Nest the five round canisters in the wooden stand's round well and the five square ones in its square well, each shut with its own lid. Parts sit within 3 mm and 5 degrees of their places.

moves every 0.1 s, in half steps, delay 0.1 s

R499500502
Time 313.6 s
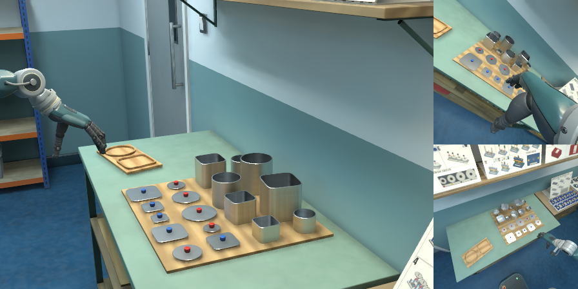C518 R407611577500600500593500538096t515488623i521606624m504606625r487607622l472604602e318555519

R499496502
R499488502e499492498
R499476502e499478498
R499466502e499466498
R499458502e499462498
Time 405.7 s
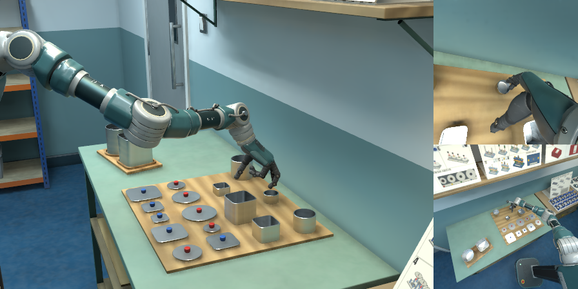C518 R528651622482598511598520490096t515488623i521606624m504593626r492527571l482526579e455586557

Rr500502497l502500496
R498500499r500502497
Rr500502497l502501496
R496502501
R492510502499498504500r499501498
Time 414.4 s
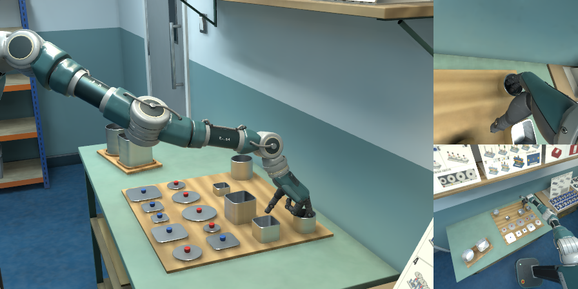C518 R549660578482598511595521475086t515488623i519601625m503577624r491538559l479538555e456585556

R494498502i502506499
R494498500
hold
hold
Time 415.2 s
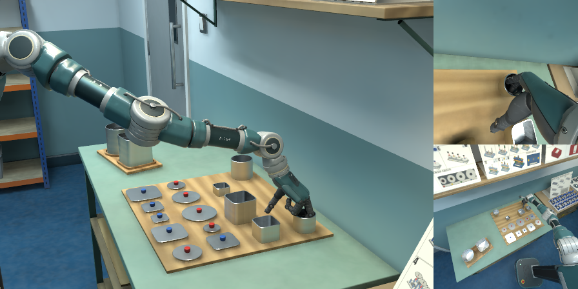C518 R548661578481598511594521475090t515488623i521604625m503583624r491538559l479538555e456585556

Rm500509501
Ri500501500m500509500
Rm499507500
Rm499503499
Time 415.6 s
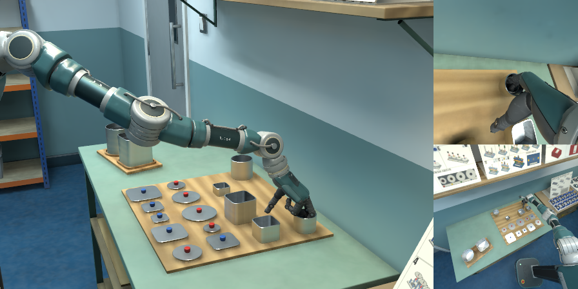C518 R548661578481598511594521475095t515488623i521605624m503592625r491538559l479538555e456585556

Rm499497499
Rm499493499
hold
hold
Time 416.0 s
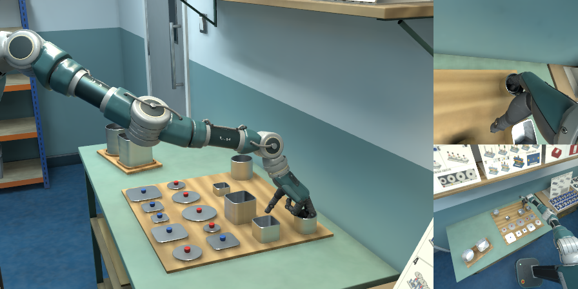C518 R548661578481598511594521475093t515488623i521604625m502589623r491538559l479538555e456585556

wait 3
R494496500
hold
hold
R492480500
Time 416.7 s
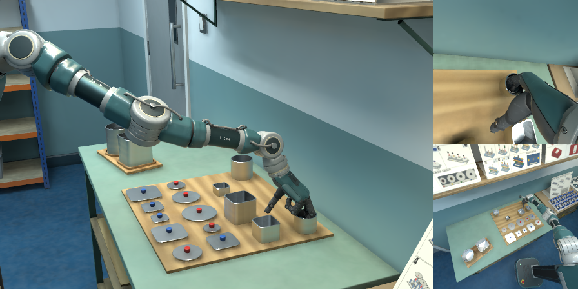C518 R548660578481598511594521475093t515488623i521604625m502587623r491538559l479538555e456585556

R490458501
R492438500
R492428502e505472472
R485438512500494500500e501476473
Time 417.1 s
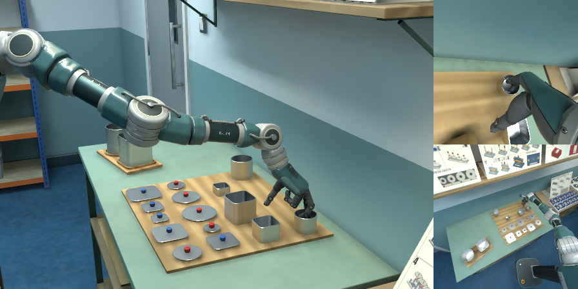C518 R548653578481598511594521475093t515488623i521604625m502587623r491538559l479538555e455583550

R472456526502488499500
R450478546502480499500
R434490563504472499500
R428500566504466499500
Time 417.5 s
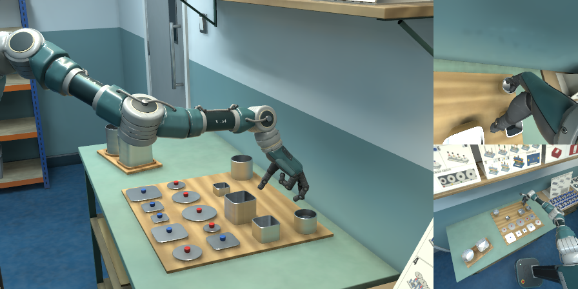C518 R542644583481598510596521483093t515488623i521604625m502587623r491538559l479538555e453581542

R430504566506464498500
R434506563506464498500
R437506560505464497500e489508488
R439508559503464497500
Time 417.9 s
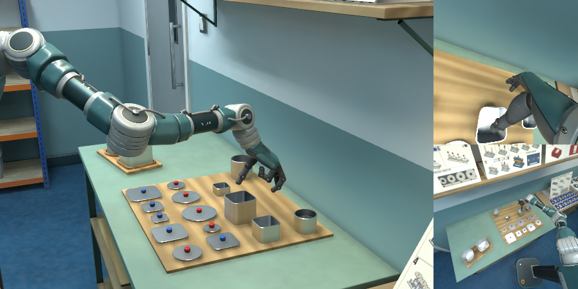C518 R527644597480598508598519509093t515488623i521604625m502587623r491538559l479538555e448585537

R440508557504464499500
R441506559506464498500
R439506559506464498500
R435508562506464498500
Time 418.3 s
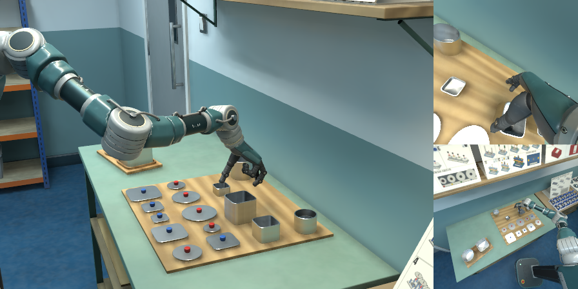C518 R515646609480598506592517535093t515488623i521604625m502587623r491538559l479538555e446586535

R432510563506464498500
R432512565503468497500
R434516563503472497500e506504517
R448518548504478499500
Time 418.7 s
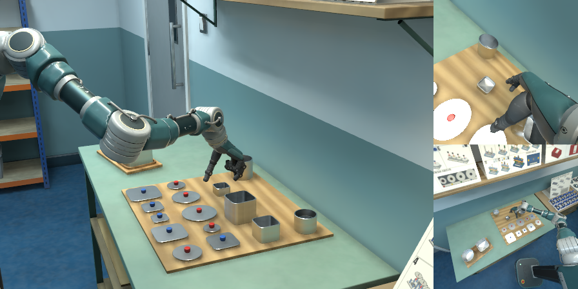C518 R501648623481598504580514558093t515488623i521604625m502587623r491538559l479538555e446588537

R466520529502486499500
R485512514502494499500
R495506503
hold
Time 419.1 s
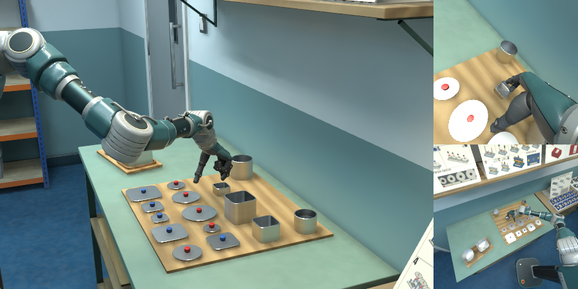C518 R493652630481598503573512567093t515488623i521604625m502587623r491538559l479538555e446589539

hold
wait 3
R500500500
hold
hold
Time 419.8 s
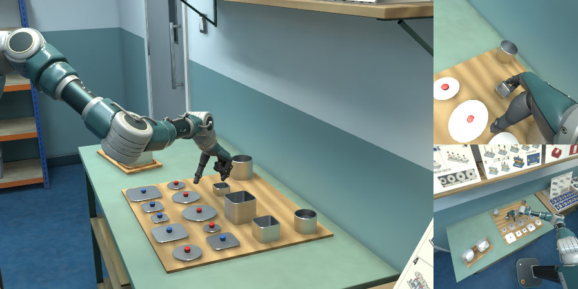C518 R493653630481598503573512567093t515488623i521604625m502587623r491538559l479538555e446590539

hold
R496508501500502500500
R495518503498504501500
R493530504498506501500
R493536504
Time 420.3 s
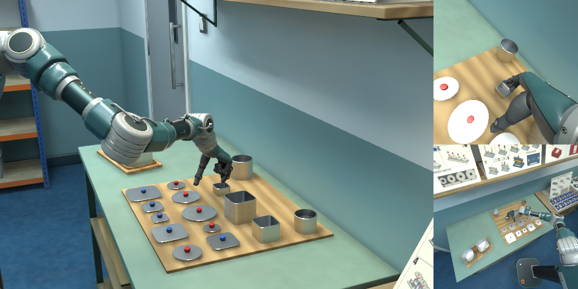C518 R493655630481598503574512566093t515488623i521604625m502587623r491538559l479538555e446591540

R496532499
R499522498
hold
R500502500
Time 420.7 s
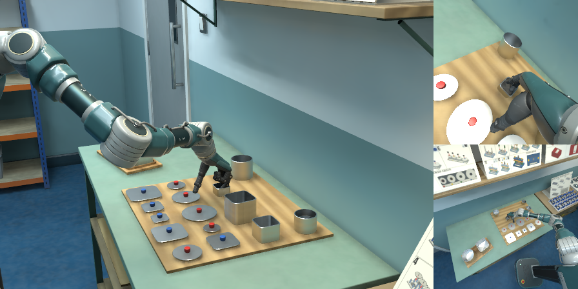C518 R493661631481598503575513564093t515488623i521604625m502587623r491538559l479538555e445593542

hold
hold
hold
Rm502495502
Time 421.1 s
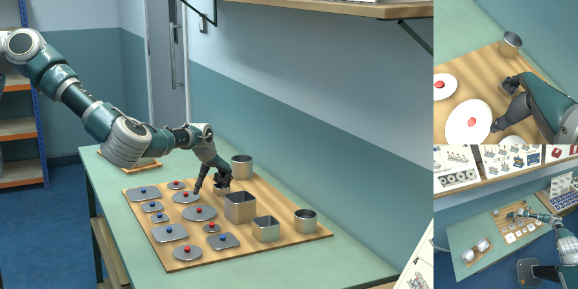C518 R493662631481598503575513565092t515488623i521604625m502587623r491538559l479538555e445593542

Rm501496502
Rm501492500
Rm500491499
Rm501491499
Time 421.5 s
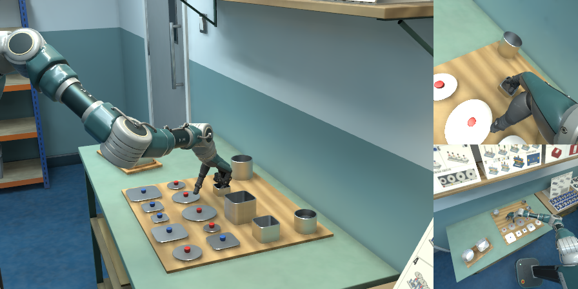C518 R493662631481598503575513565089t515488623i521604625m503580625r491538559l479538555e445593542

Rm501492499
Rm501492499
Rm500492499
Rm500493499
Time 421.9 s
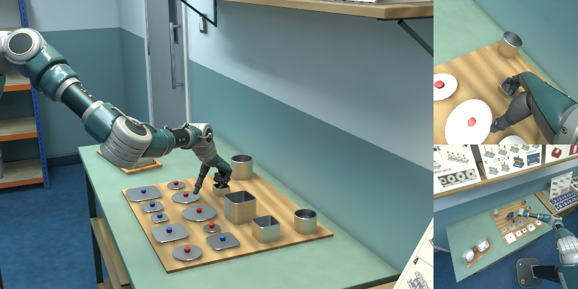C518 R493662631481598503575513565084t515488623i521604625m504570623r491538559l479538555e445593542

Rm500493498
Rm500492498
Rm500492497
Rm500491497
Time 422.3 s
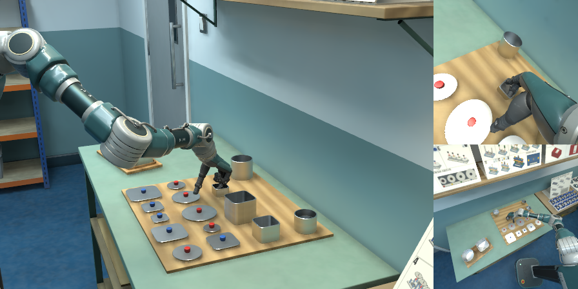C518 R493662631481598503575513565080t515488623i520602626m504565623r491538559l479538555e445593542

R498496501m500491496
R498486501
R498478501i501507498m500493497
R498476499m501494498
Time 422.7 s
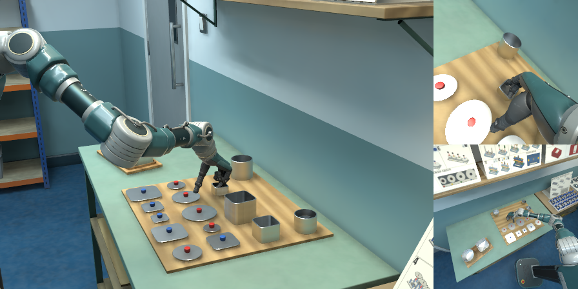C518 R493660631481598503575513564078t515488623i520599626m503563622r491538559l479538555e445593542

R498482499i502508497m501495498
R498488501
hold
hold
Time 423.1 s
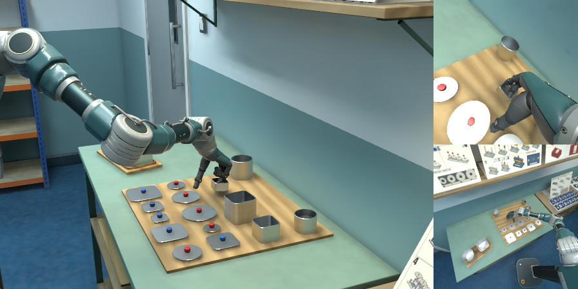C518 R493657631481598503575513565078t515488623i520599626m504563622r491538559l479538555e446592541

hold
R498484499
R499468496
R503450487
R508438475
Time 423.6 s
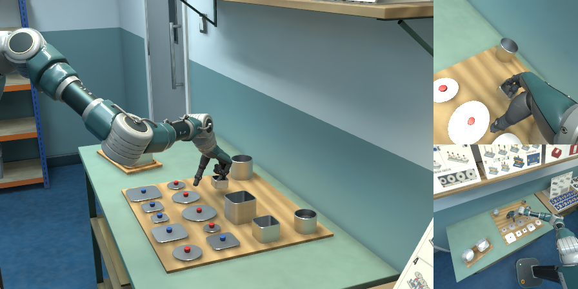C518 R493654631481598503575513565078t515488623i520599625m504563622r491538559l479538555e446591540

R519436452
R529444428498498501500
R537462410e475500461
R539480403e467514467
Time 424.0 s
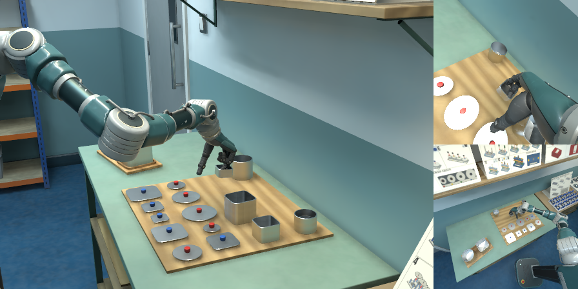C518 R497641621481598502575513565078t515488623i520600625m504563622r491538559l479538555e445586533

R538494399500498500500e463526477
R540498401i502507498e472516480
R539500401498498499500e483502482
R540498401498498499500e487504489
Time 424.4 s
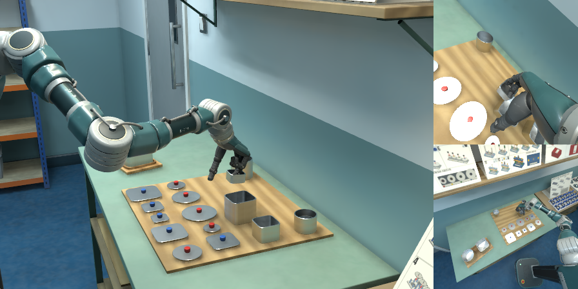C518 R507639599481598502574513566078t515488623i520600625m504563622r491538559l479538555e437590526

R540500401498498501500e489512499
R539502403500498500500
R538506406499498498500
R538510408498498499500
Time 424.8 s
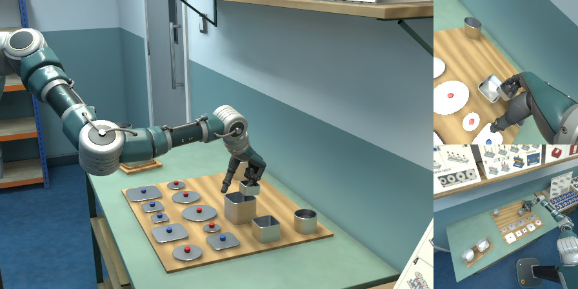C518 R516639578481598501573513567078t515488623i520599625m504563622r491538559l479538555e434591523

R531520422
R524530440
R513532464
R505524486499498498500
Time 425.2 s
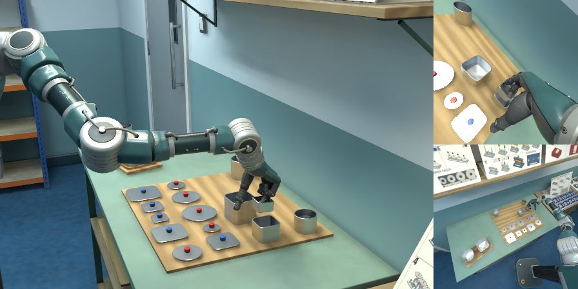C518 R523643560482598500573513567078t515488623i520599625m504563622r491538559l479538555e436589524

R499514498
R498506501
hold
hold
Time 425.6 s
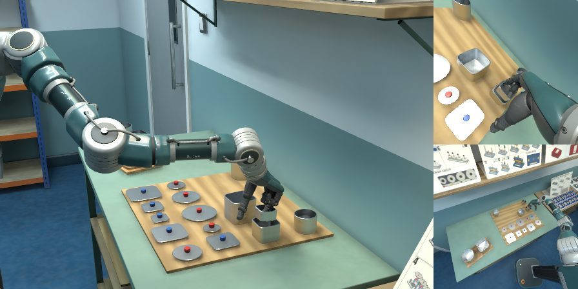C518 R524647558482598500572513568078t515488623i520599625m504563622r491538559l479538555e436590525

hold
Rm500495498
hold
R497498505
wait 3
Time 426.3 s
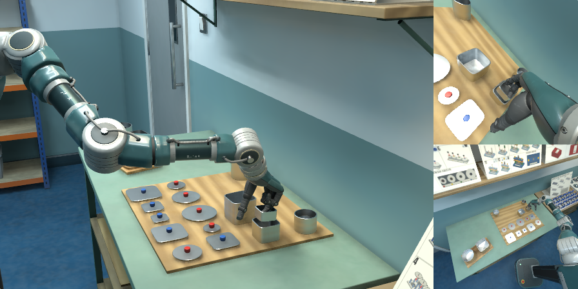C518 R524647558482598500572513568078t515488623i520599625m504563622r491538559l479538555e436590525

R499508502
R501520502499502498500
R501534502
R499544502
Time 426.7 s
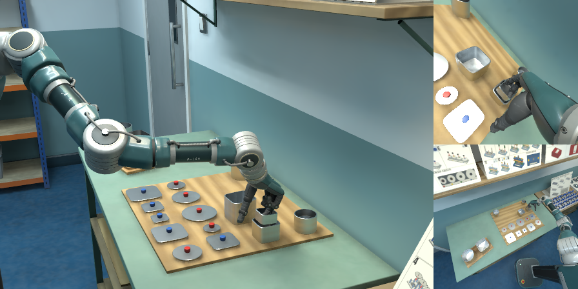C518 R525650558483599500573513567078t515488623i520599625m504563622r491538559l479538555e436591526

R496544501
R494540502
R494528500
R494516500
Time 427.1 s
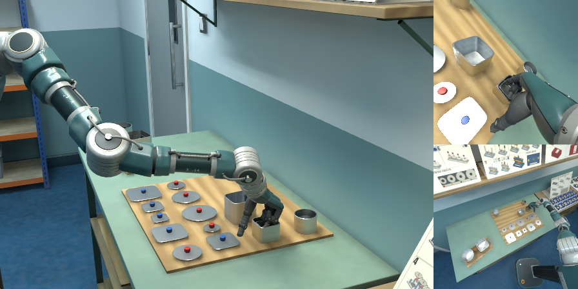C518 R525660558483599500573513567078t515488623i520599625m504563622r491538559l479538555e437594529

R496508499
hold
hold
hold
R497500503i501506499m500503499
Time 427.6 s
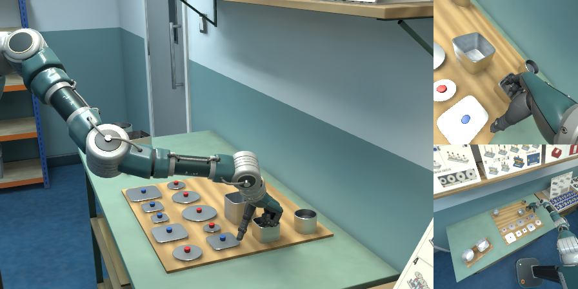C518 R524661557483599500573512567078t515488623i520600625m504564622r491538559l479538555e436595530

Rm500505499
Rm501505499
Rm501505499
Rm501505498
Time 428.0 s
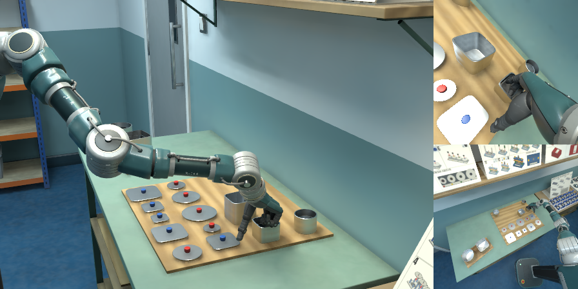C518 R524662557483599500573512567083t515488623i521604625m504569621r491538559l479538555e436595530

Rm501505499
Rm500506500
Rm498509502
Rm497509502
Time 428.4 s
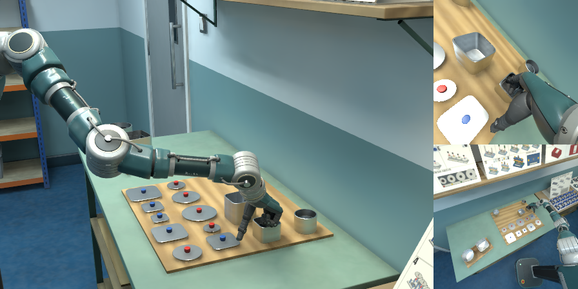C518 R524661557483599500573512567087t515488623i521605624m505575620r491538559l479538555e436595530

Rm496510502
Rm497509501
Rm499508500
Rm502505499
